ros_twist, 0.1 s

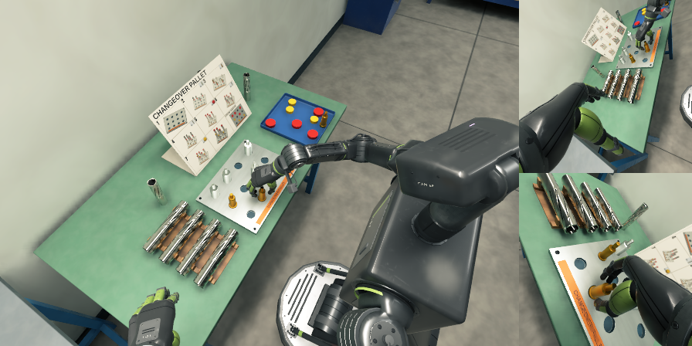R 452 -105 63, 0 -2 -100, 83 56 -1, 38, tips 15 20 125, 24 73 125, 6 74 125, -10 41 65, -22 40 58. L 371 386 337, 0 -1 -100, -71 71 -1, 96, tips 15 12 123, 21 -106 124, 4 -106 125, -13 -107 122, -28 -104 102. Base. Camera 194 352 977, 28 -48 -83, -86 -50 0

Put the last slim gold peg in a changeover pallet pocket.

right_twist: {linear: {x: 0.003, y: -0.002, z: 0.041}, angular: {x: 0.00, y: 0.00, z: 0.00}}
right_gripper: {position: 0.038}
right_thumb: {thumb_x: 0.000, thumb_y: 0.000, thumb_z: 0.000}
right_index: {index_x: 0.000, index_y: 0.000, index_z: 0.000}
right_middle: {middle_x: 0.000, middle_y: 0.000, middle_z: 0.000}
right_ring: {ring_x: 0.000, ring_y: 0.000, ring_z: 0.000}
right_little: {little_x: 0.009, little_y: -0.003, little_z: 0.011}
left_twist: {linear: {x: 0.000, y: 0.000, z: 0.000}, angular: {x: 0.00, y: 0.00, z: 0.00}}
left_gripper: {position: 0.096}
left_thumb: {thumb_x: 0.000, thumb_y: 0.000, thumb_z: 0.000}
left_index: {index_x: 0.000, index_y: 0.000, index_z: 0.000}
left_middle: {middle_x: 0.000, middle_y: 0.000, middle_z: 0.000}
left_ring: {ring_x: 0.000, ring_y: 0.000, ring_z: 0.000}
left_little: {little_x: 0.000, little_y: 0.000, little_z: 0.000}
cmd_vel: {linear: {x: 0.000, y: 0.000}, angular: {z: 0.00}}
